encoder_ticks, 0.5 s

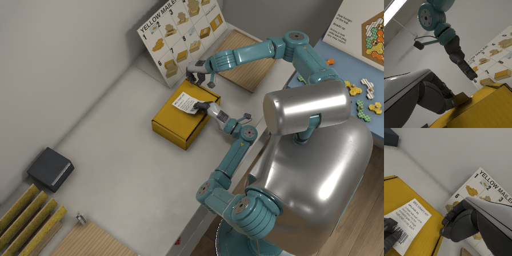R joints 69 44 -66 110 41 -79 60, 549 -182 927, 0 3 -100, 100 2 0, 6, tips 15 36 124, 21 57 125, 4 58 125. L joints 40 -7 -88 81 -65 -90 96, 481 -108 904, 87 -1 -50, -50 -11 -86, 0, tips 15 -37 124, 21 -48 125, 4 -52 125. Torso joints 289. Base. Camera 21 632 2365, 26 -39 -88, -82 -57 1
2834,2546,1299,3296,2510,1152,2733,6,15,36,124,21,57,125,4,58,125,2509,1967,1049,2965,1312,1019,3145,0,15,-37,124,21,-48,125,4,-52,125,289,0,0,2048

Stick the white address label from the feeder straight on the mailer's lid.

2830,2440,1267,3260,2449,1115,2785,7,15,36,125,21,57,125,4,58,125,2500,1953,1060,2944,1302,1010,3185,0,17,-44,122,21,-47,124,4,-52,124,289,0,0,2048
